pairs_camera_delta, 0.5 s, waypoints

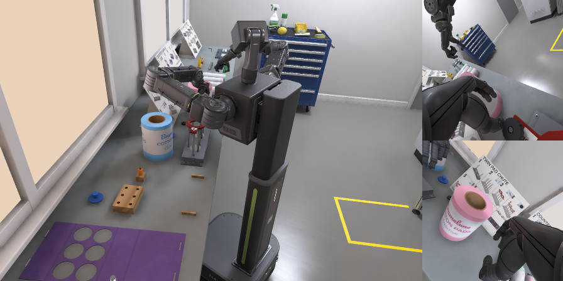R 69 -430 1931, -5 84 54, -100 -1 -8, 20, tips 14 16 91, 14 61 91, 5 36 62, -9 33 56, -18 33 50. L -41 -230 1700, -5 84 54, -45 46 -76, 38, tips 11 -18 104, 20 -68 105, 5 -68 105, -9 -34 55, -18 -33 50. Base. Camera 1735, 5 -84 -55

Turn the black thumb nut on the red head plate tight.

R: position x=+1 y=+0 z=-1 rotation rx=+0.0 ry=+0.0 rz=+0.1 grip=+1 thumb thumb_x=+0 thumb_y=-1 thumb_z=+0 index index_x=+0 index_y=+0 index_z=+0 middle middle_x=+0 middle_y=+0 middle_z=-1 ring ring_x=+0 ring_y=+1 ring_z=-1 little little_x=+0 little_y=+0 little_z=+0 | L: position x=+19 y=+8 z=-9 rotation rx=+0.1 ry=-0.3 rz=-0.2 grip=+8 thumb thumb_x=+2 thumb_y=+8 thumb_z=+1 index index_x=+0 index_y=+0 index_z=+0 middle middle_x=+0 middle_y=-1 middle_z=+0 ring ring_x=+0 ring_y=+0 ring_z=+0 little little_x=+0 little_y=+0 little_z=-1 | base forward=+0 left=+0 turn_left=+0.0
